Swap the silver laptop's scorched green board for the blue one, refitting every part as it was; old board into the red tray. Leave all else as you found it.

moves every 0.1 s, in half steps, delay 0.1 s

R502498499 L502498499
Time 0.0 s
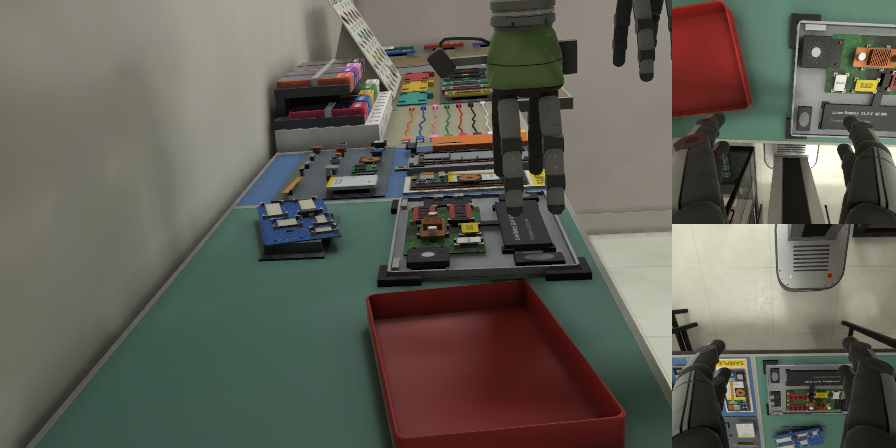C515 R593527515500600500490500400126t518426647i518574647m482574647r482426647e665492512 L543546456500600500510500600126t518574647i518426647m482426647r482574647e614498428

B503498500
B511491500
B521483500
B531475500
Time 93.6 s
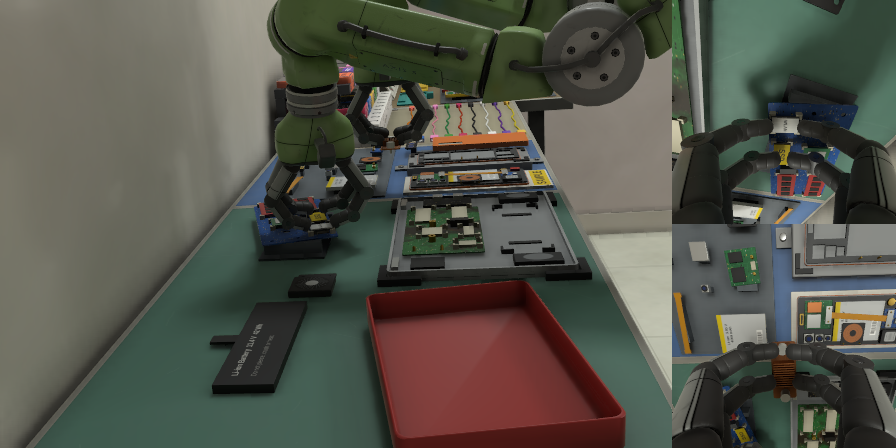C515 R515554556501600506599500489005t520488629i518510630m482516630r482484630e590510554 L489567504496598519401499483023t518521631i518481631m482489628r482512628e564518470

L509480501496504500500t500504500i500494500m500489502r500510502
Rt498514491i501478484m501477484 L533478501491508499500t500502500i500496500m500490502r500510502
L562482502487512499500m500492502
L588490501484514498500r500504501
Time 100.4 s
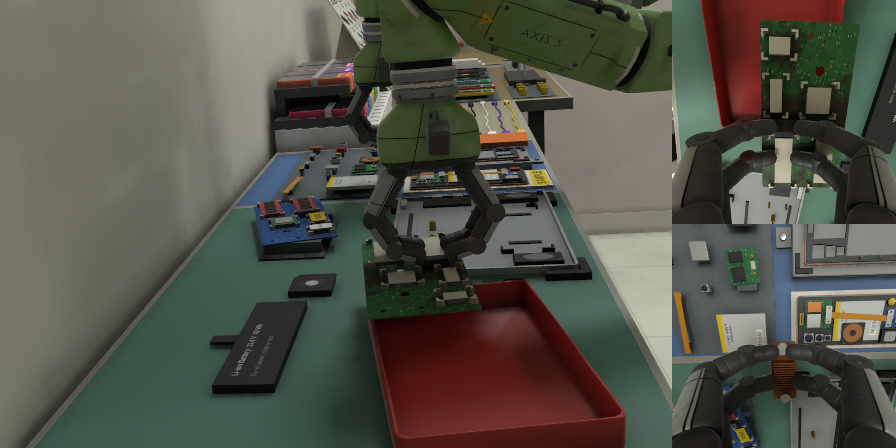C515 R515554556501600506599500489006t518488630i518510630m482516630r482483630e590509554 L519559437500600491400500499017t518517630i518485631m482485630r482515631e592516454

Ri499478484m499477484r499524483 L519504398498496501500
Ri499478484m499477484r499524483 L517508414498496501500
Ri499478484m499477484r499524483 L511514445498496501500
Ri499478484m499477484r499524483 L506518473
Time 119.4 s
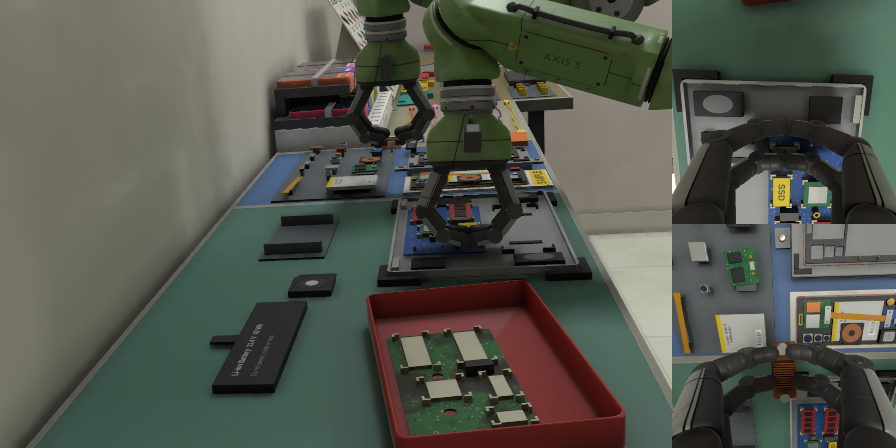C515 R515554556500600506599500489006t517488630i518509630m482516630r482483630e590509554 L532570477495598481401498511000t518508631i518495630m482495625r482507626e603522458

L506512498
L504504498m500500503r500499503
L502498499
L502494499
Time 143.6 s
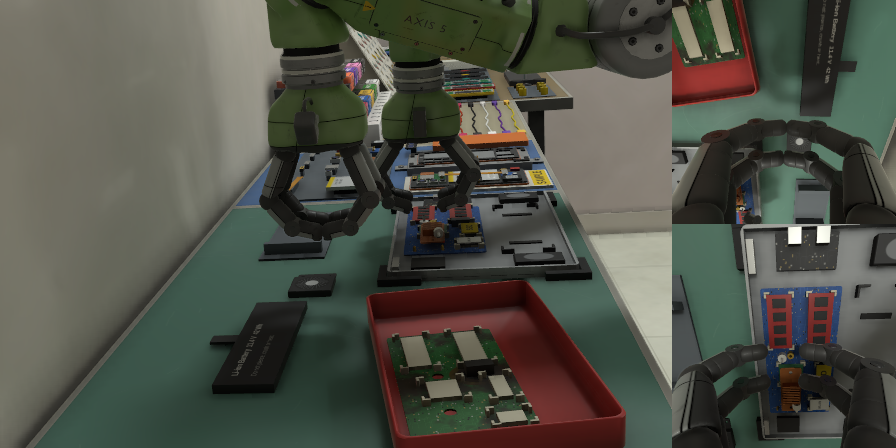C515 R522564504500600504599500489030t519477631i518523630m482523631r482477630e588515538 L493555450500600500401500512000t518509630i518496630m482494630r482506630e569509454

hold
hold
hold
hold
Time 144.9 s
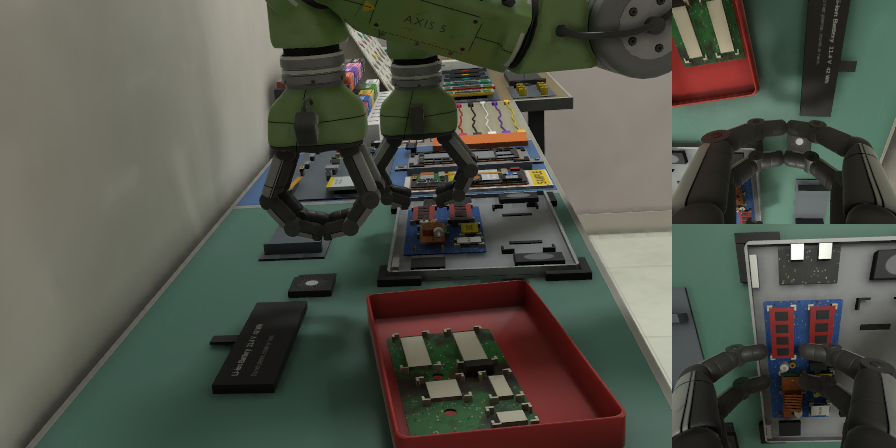C515 R521564506500600503599500489030t519477631i518523630m482523631r482477630e588515540 L493555450500600500401500512000t518508630i518495630m482494630r482507630e569509454

R503504501m500495500
R503508501t500503500i500495500m500495500r500505500
R503512501t500502500i500495500m500496500r500504500
R503512501t500503500m500497500
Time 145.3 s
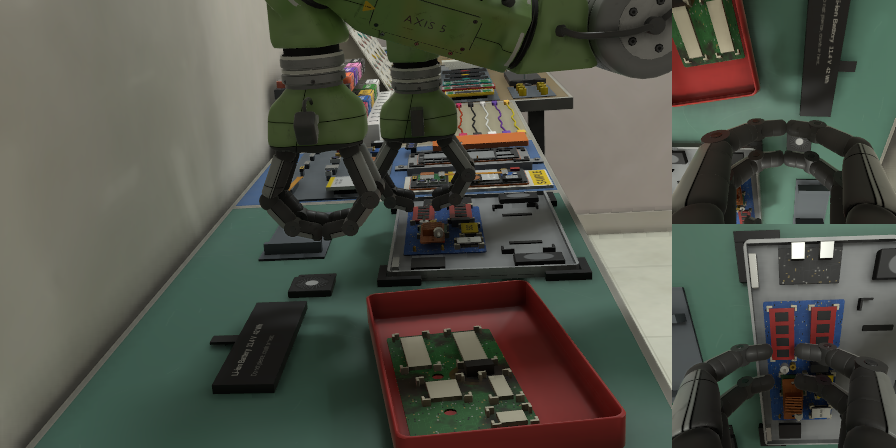C515 R521565506501600503599500489020t519482631i518518630m482518631r482482630e588516540 L493555450500600500401500512000t518508630i518495630m482494630r482507630e569509454

R503512501t500499500i500499500m500499500r500501500
R501508502t500503498i500493497m500493497r500507497
R501504502t500502500i500500501m500499500r500501500
Rt500504498i500495498m500495498r500505498
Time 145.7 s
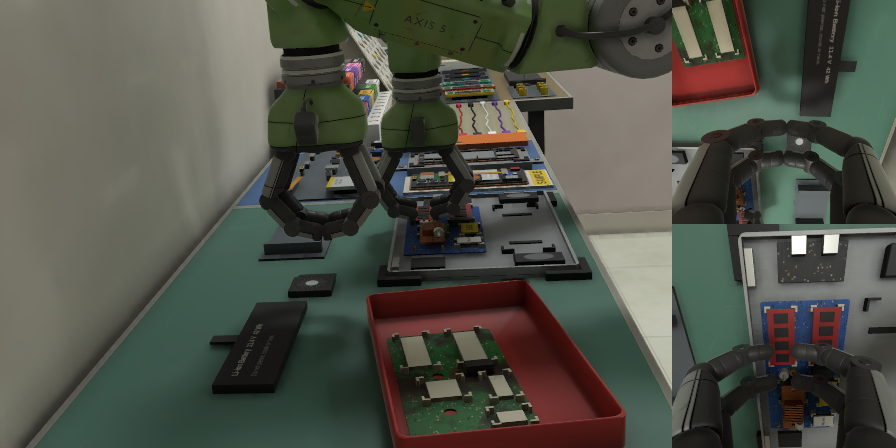C515 R521568506501600503599500489014t519483630i518514630m482514630r482486630e589517540 L493555450500600500401500512000t518508630i518495630m482494630r482507630e569509454

R503500501t500500501i500503502m500503502r500498502 Lt500499499
Ri500502501m500502501r500498501 Lr500497499
Rt500499501
Rt500503500i500497500m500497500r500503500
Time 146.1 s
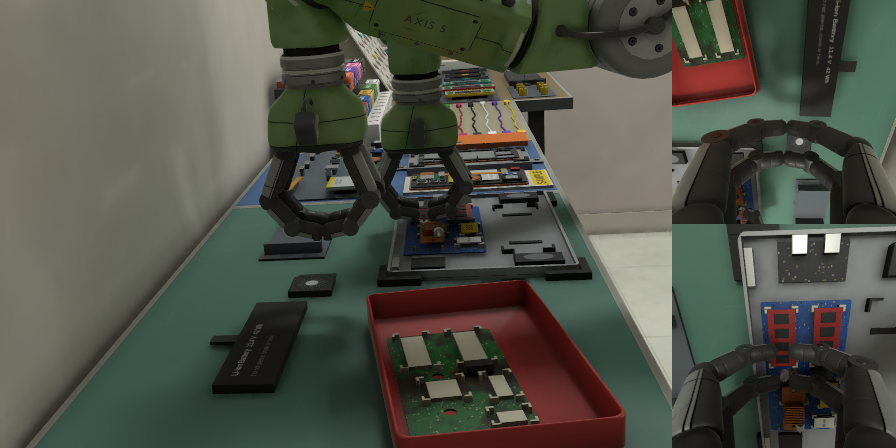C515 R521569506500600503599500489011t519486630i518513630m482513630r482487630e589517540 L493555450500600500401500512000t518509630i518496630m482494630r482507630e569509454

Rt500506500i500495500m500495500r500505500
Ri500495500
Rt500504500i500495500m500495500r500505500
Rt500504500i500495500m500495500r500505500
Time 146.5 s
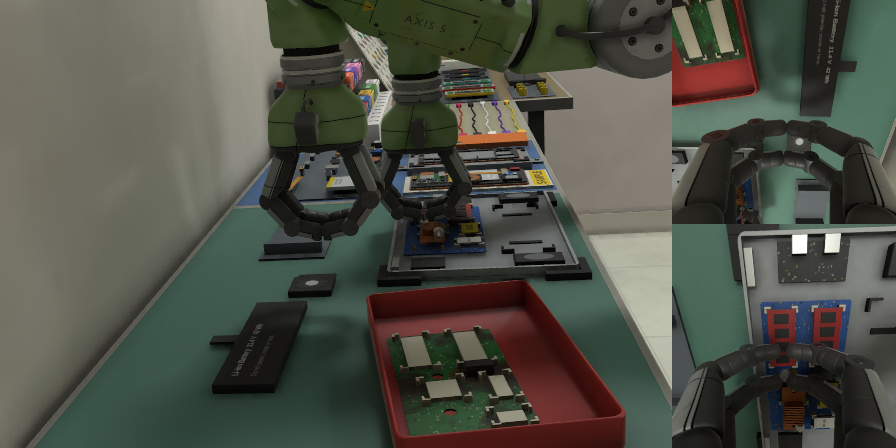C515 R521569506500600503599500489003t519490631i518510631m482510630r482490630e589517540 L493555450500600500401500512000t518509630i518496630m482494630r482506630e569509454

Ri500496500m500498500r500502500
Rt500499499i500499499
Rt500500499i500497498m500496498r500504498 Lr500498499
hold
Rt500503498i500495497m500494496r500506496
R503496501t500501499i500498499m500497498r500503498
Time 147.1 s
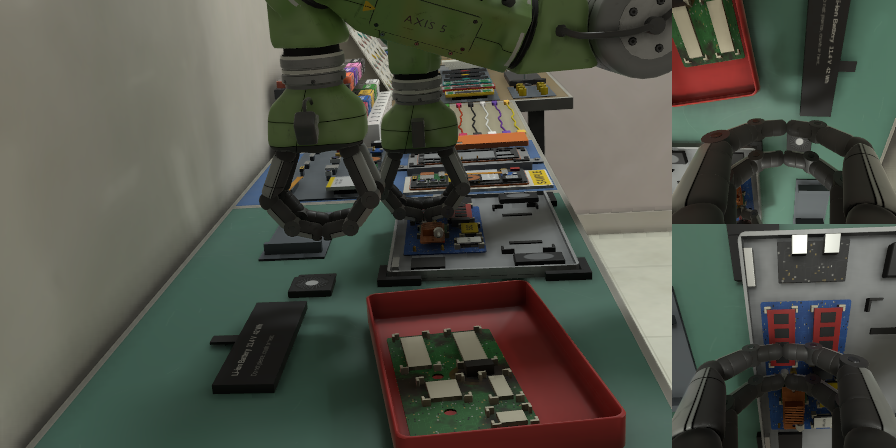C515 R521568506500600503599500489000t519492630i518506630m482508631r482492631e589517540 L493555450500600500401500512000t518509630i518496630m482494630r482506630e569509454

R503490501m500497498r500503498
R501484502
R501482502
R503482501
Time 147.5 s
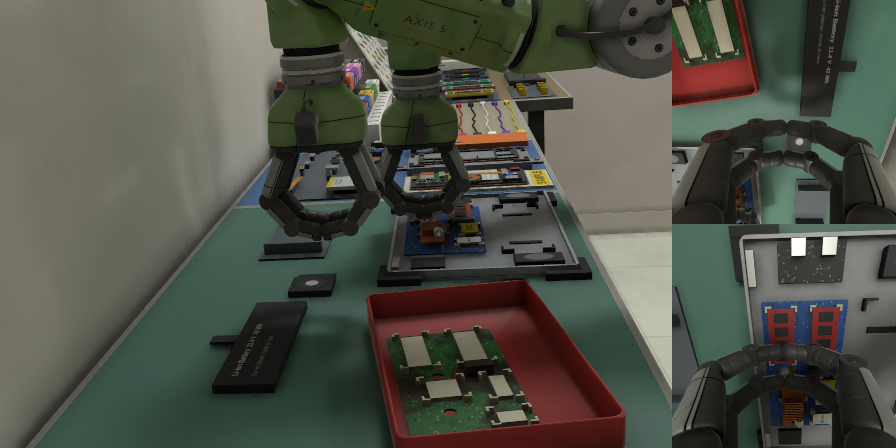C515 R521567506500600503599500489000t519492630i518505630m482507630r482493630e589516540 L493555450500600500401500512000t518509630i518496630m482494630r482506630e569509454

R503490501
hold
hold
R490498502
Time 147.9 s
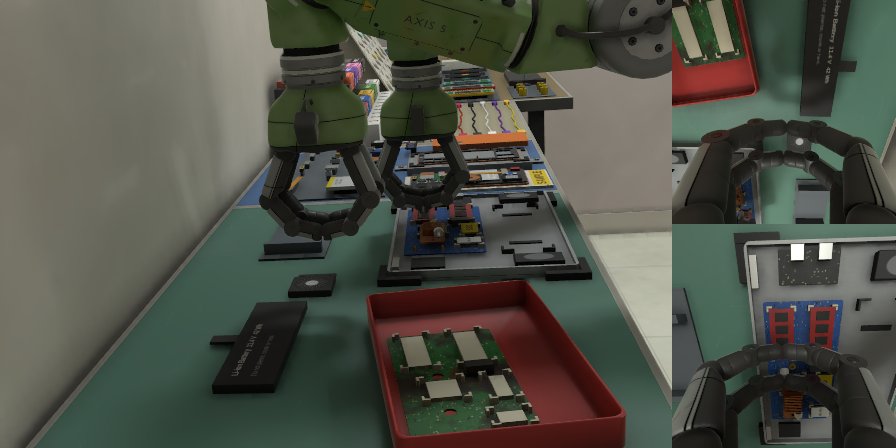C515 R522565506500600503599500489000t519492630i518505630m482507630r482493630e589516540 L493555450500600500401500512000t518509630i518496630m482494630r482506630e569509454

R477498503
R463498505 Lt500498500
R453500507
R449498507 Lt500498499
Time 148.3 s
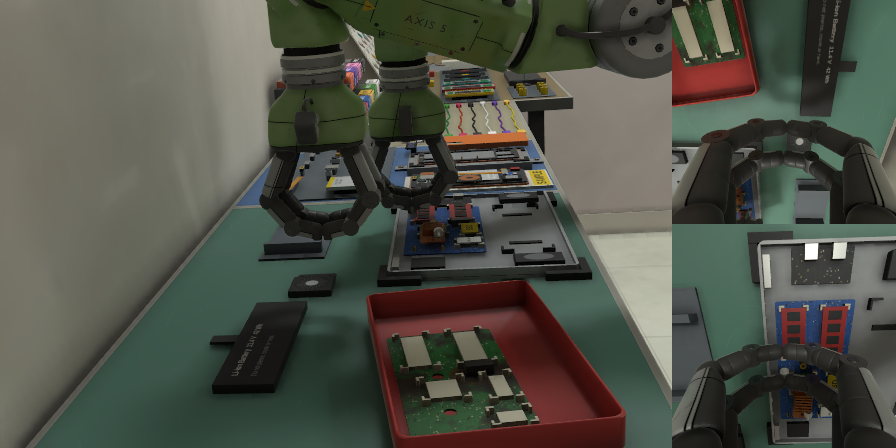C515 R517565507501600503599500489000t519492630i518505630m482507630r482493630e585514539 L493555450500600500401500512000t518509630i518496630m482494630r482506630e569509454

R450498506
R452502505
R459510507
R476522504
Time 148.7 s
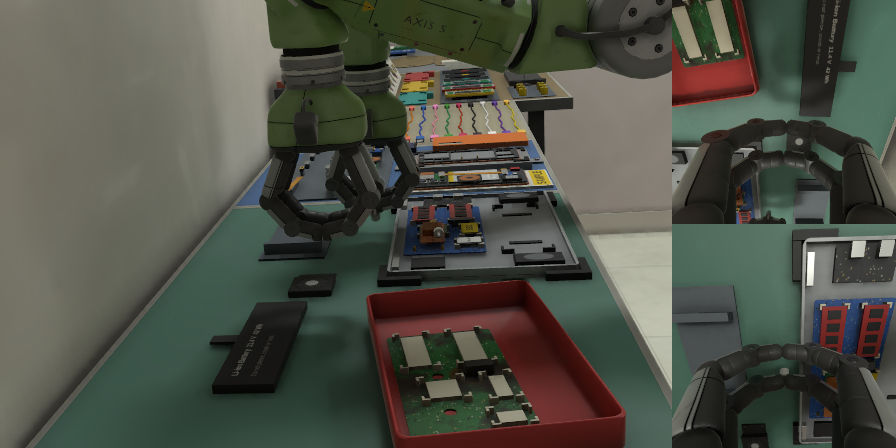C515 R505565508501600504599499489000t519492630i518505630m482507630r482493630e575511536 L493555450500600500401500512000t518508630i518495630m482494630r482506630e569509454

R492530501
R501526502
R503514501
R503506501
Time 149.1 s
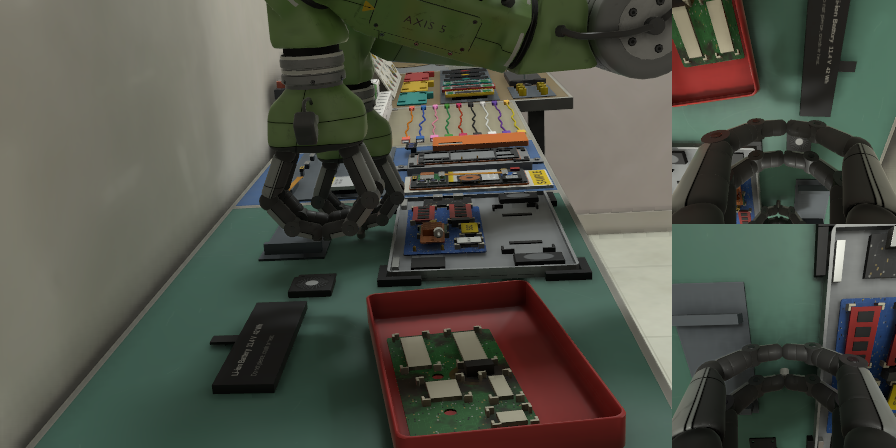C515 R502571508501600504599499489000t519492630i518505630m482507630r482493630e573512536 L493555450500600500401500512000t518508630i518495630m482494630r482506630e569509454

hold
hold
R503502501 Lt500499499
R503500503t500499500i500501500m500499500r500500499
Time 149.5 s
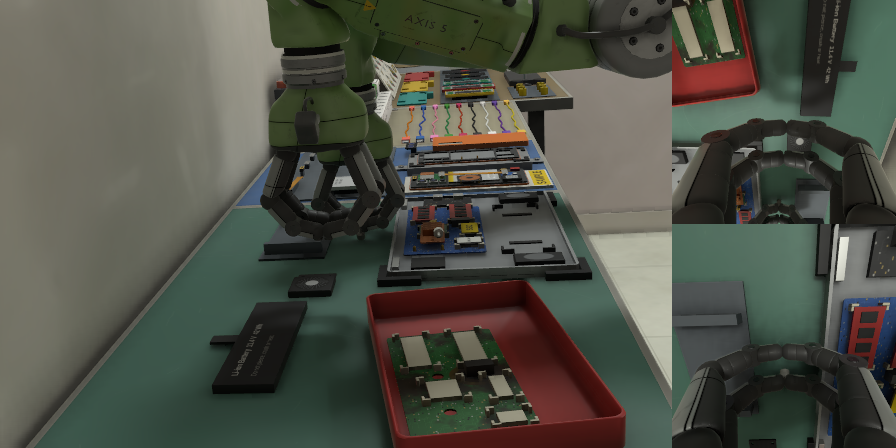C515 R502571508500600503599500489000t519492630i518505630m482507630r482493630e573512536 L493555450500600500401500512000t518508630i518495630m482494630r482506630e569509454

Rt500496500i500506500m500504500r500496500
R503498501t500494501i500509501m500507501r500493501
R503496501m500508501r500493501
R503494501
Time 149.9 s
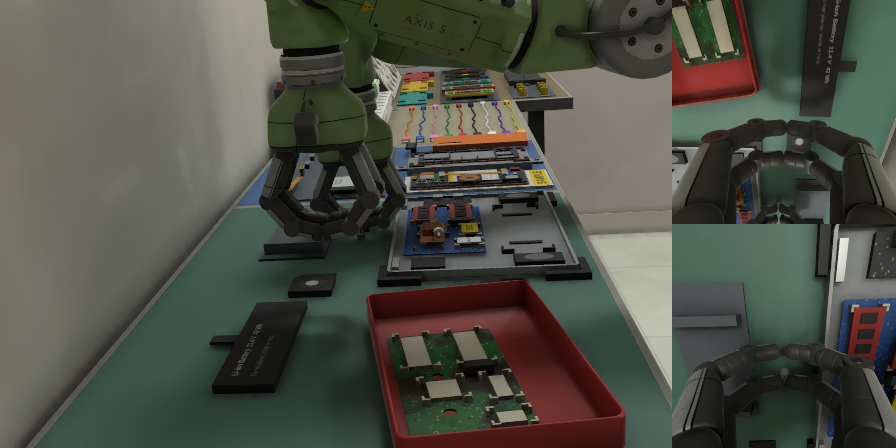C515 R502571508501600503599500489006t519488630i518510630m482510630r482490630e573512536 L493555450500600500401500512000t518509630i518495630m482494630r482506630e569509454

R503494501t500498500i500502500m500502500
R503492501
R496494502
R490498502
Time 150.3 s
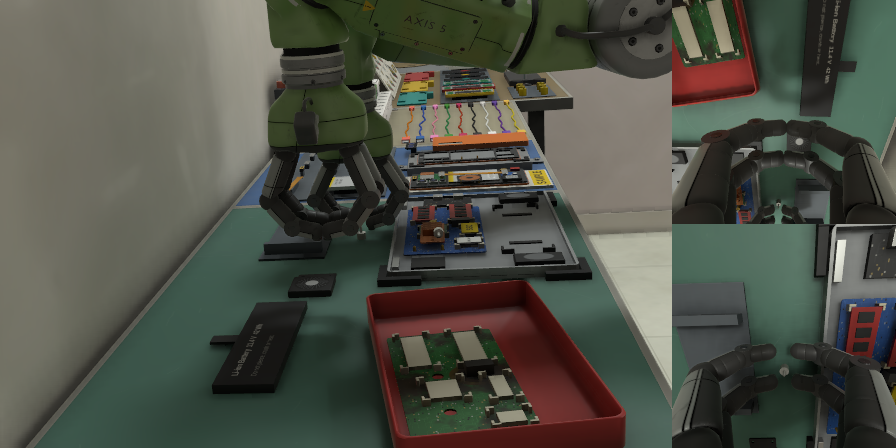C515 R502570508500600503599500489013t519485631i518514631m482515630r482485630e573512536 L493555450500600500401500512000t518509630i518495630m482494630r482506630e569509454

R486498504
R486498504
R486498502
R486498504
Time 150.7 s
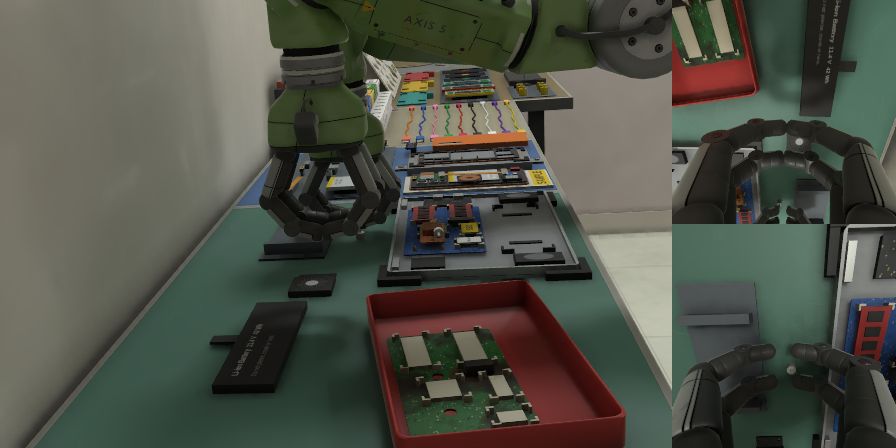C515 R499570509501600503599500489014t519485631i518515631m482515630r482485630e570510536 L493555450500600500401500512000t518509630i518495630m482494630r482506630e569509454

R488492503
R494488502
R501478502
R505472502
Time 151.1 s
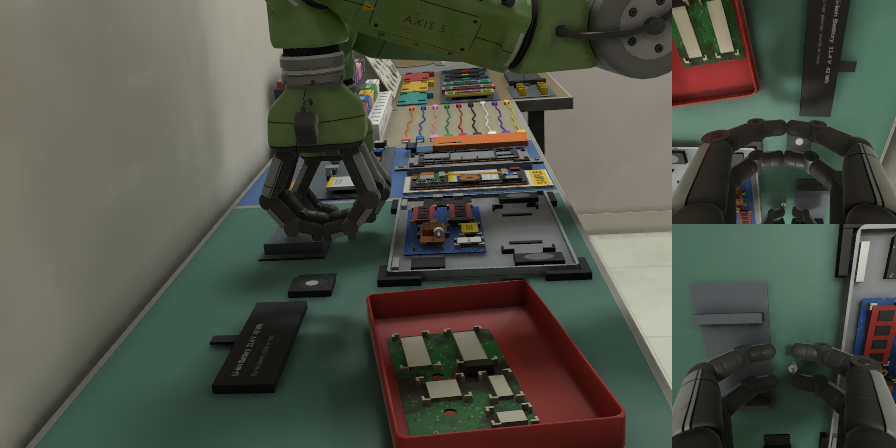C515 R496569509501600503599500489014t519485631i518515631m482515630r482485630e568509535 L493555450500600500401500512000t518509630i518495630m482494630r482506630e569509454

R504480500
hold
R503498501 Lr500499499
hold
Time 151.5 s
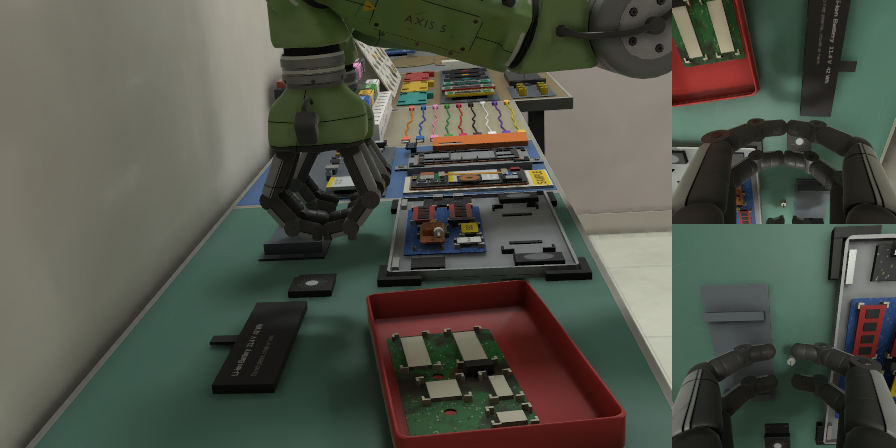C515 R496565509500600503599500489014t519485631i518515631m482515630r482485630e568508535 L493555450500600500401500512000t518509630i518495630m482494630r482507630e569509454

Rt500498500i500503500m500502500r500497500
R504492500t500493500i500507500m500507500r500493500 Lr500498499
R510486498
R528488488
R548494475498500501500
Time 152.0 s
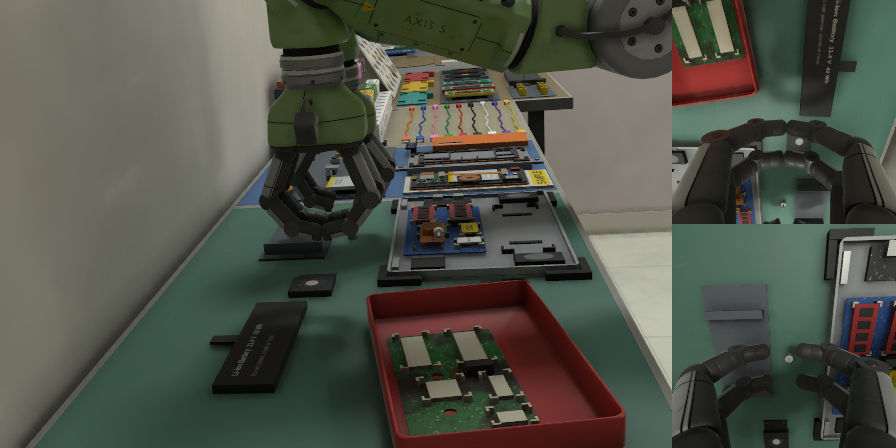C515 R498563508500600503599500489026t519479631i518520631m482521631r482479630e569508535 L493555450500600500401500512000t518509630i518495630m482494630r482507630e569509454

R569496459
R586498452497498499500
R586500452496498500500
R576502459
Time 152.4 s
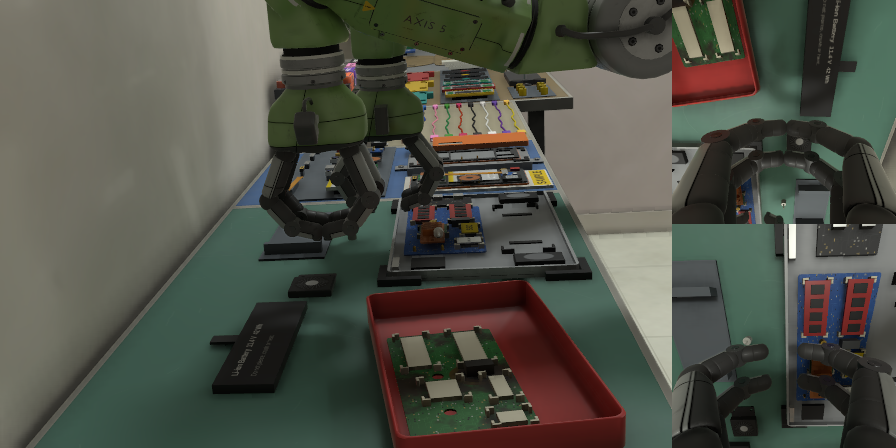C515 R513563499500600502599500490028t519478631i518521631m482522631r482478630e579512535 L493555450500600500401500512000t518509630i518495630m482494630r482507630e569509454

R551508472497500499500
R529512485
R511508495
R504504500
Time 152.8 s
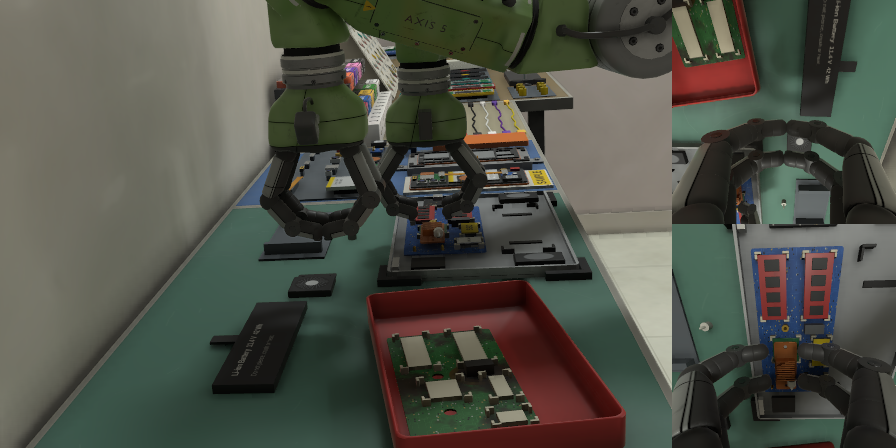C515 R523565493500600500599500490028t519478631i518521631m482522631r482478630e586515535 L493555450500600500401500512000t518509630i518495630m482494630r482507630e568509454

Lr500497499
hold
Lt500498499
R503506501
R503512501
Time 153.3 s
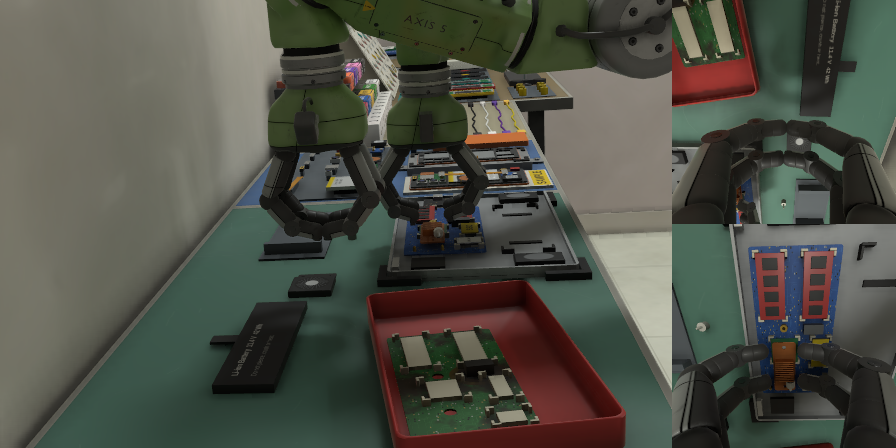C515 R523565493500600500599500490028t519478631i518521631m482522631r482478630e586516535 L493555450500600500401500512000t518508630i518495630m482494630r482506630e569509454

R503514501
R502514499
hold
R501502502
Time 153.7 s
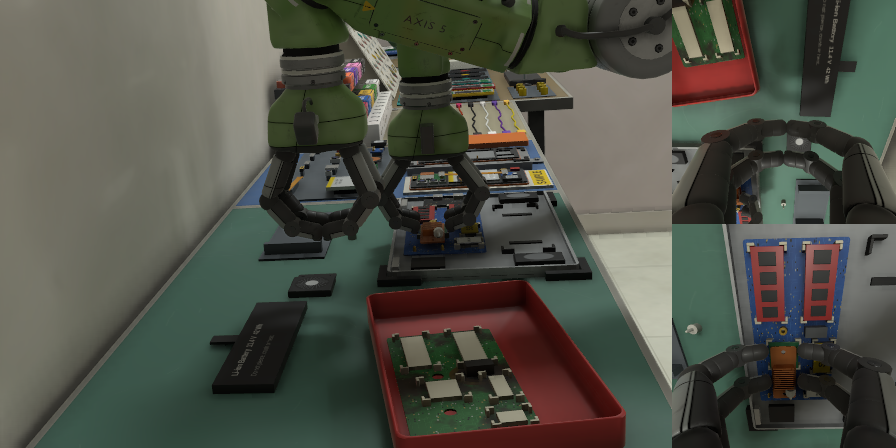C515 R523569493500600500599500490028t519478631i518521631m482522631r482478630e587517535 L493555450500600500401500512000t518508630i518495630m482494630r482506630e569509454

hold
Lr500498499
R503498501t500504500i500497500m500497500r500503500
Rt500506500i500495500m500495500r500505500
Rt500506500i500495500m500495500
Ri500495500m500495500r500505500 Lt500499499
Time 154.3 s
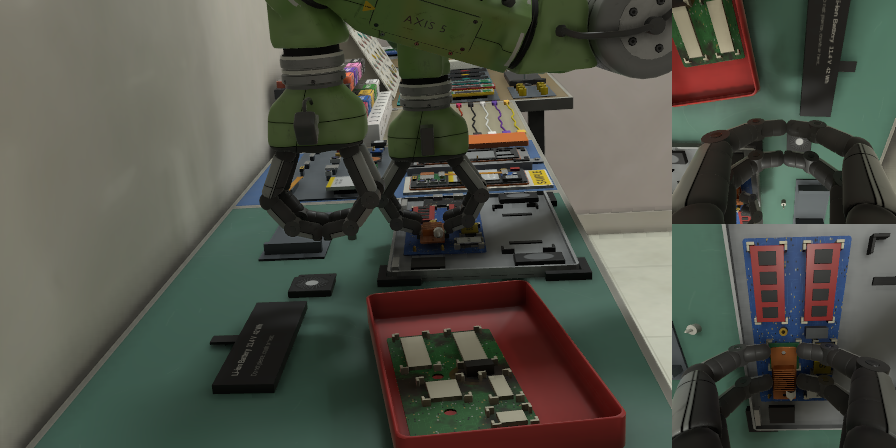C515 R523569493500600500599500490022t519481631i518519631m482520631r482481631e587517535 L493555450500600500401500512000t518508630i518495630m482494630r482506630e569509454

Rt500502500i500495500m500499500r500500499
Rt500502500i500500499m500501500r500500499
Rt500498499i500499499m500498499r500502499
Rt500500499i500496498m500495498r500506499
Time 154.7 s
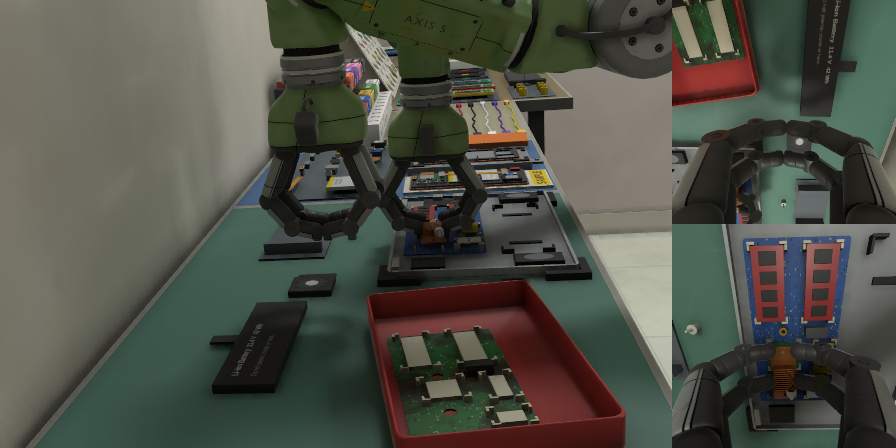C515 R523569493500600500599500490013t519485631i518514631m482518631r482482630e587517535 L493555450500600500401500512000t518509630i518495630m482494630r482506630e569509454

Rt500502498i500493497m500492497r500508497
hold
Rm500493497
Ri500499500
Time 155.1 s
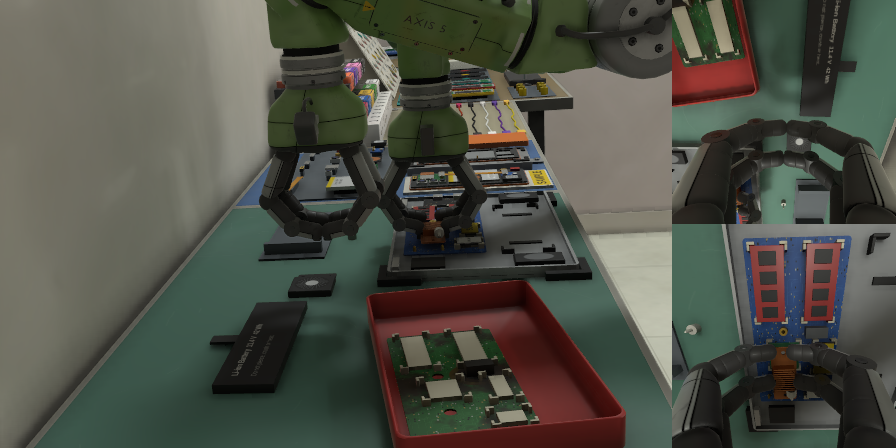C515 R523569493500600500599500490007t519486629i518509628m482517631r482483630e587517535 L493555450500600500401500512000t518509630i518496630m482494630r482506630e569509454

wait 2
R504498505
R506498508
R505498511
R506498513 Lt500498499
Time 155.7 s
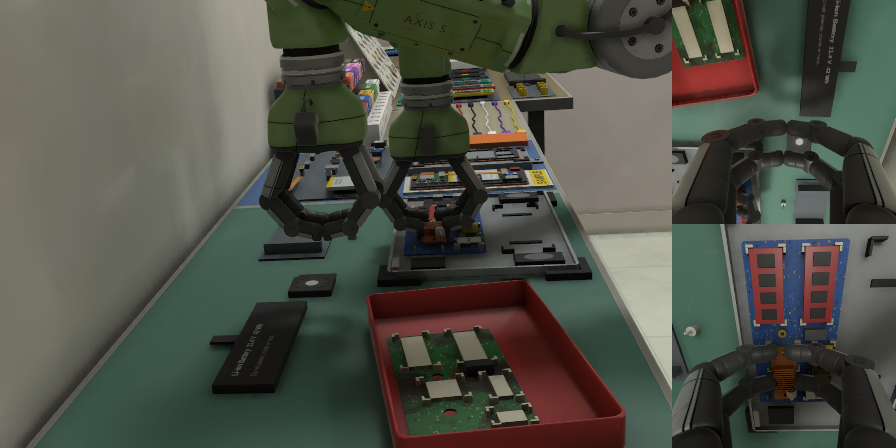C515 R523569494500600500599500490006t519487629i518509628m482517631r482483630e587517536 L493555450500600500401500512000t518509630i518496630m482494630r482506630e569509454

R507498512
R507498510500502500500
R507500510
R506500508
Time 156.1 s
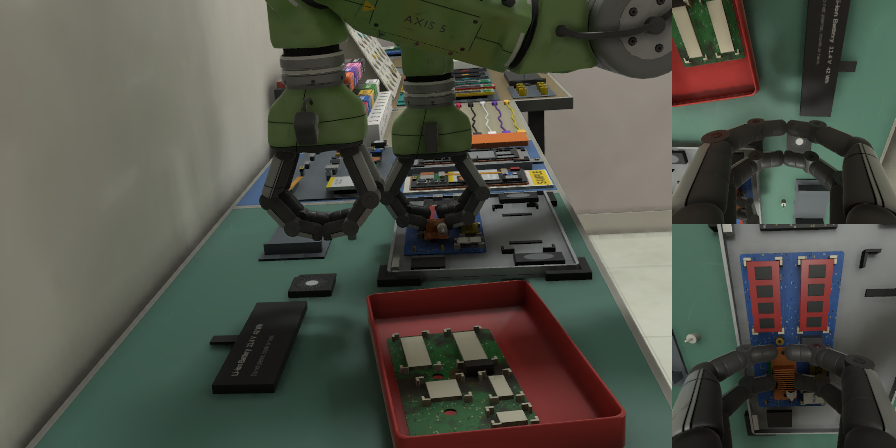C515 R524568496500600500599500489006t519487629i518509628m482517631r482483630e589518537 L493555450500600500401500512000t518508630i518495630m482494630r482506630e569509454

R502500506
R502498504
hold
hold
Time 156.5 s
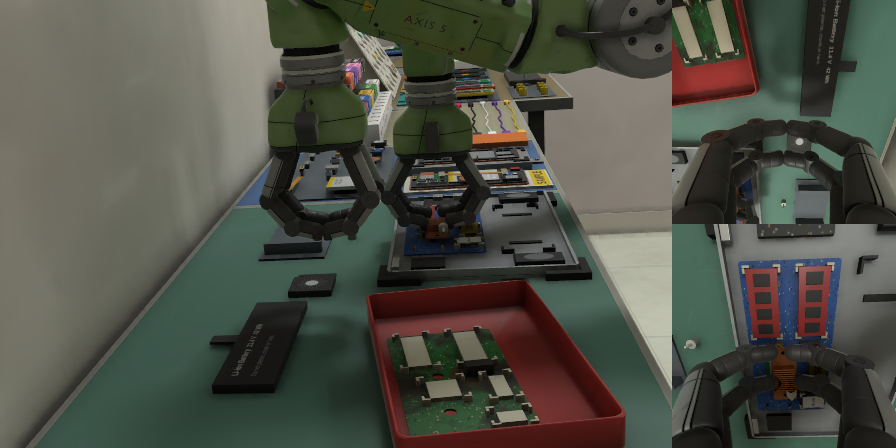C515 R525569497500600500599500489006t519487629i518509628m482517631r482483630e589518538 L493555450500600500401500512000t518508630i518495630m482494630r482506630e569509454

Rt500499500
Rt500497501i500503501m500496498r500504498 Lt500501500i500498500m500498500r500502500
Rt500494501i500509502m500501499r500499499 Lt500506500i500492500m500492500r500508500
Rt500492502i500513502m500505500r500495500 Lt500508501i500488501m500488501r500512501
Rm500505500r500495500
Ri500506501 Li500494500m500495500r500505500
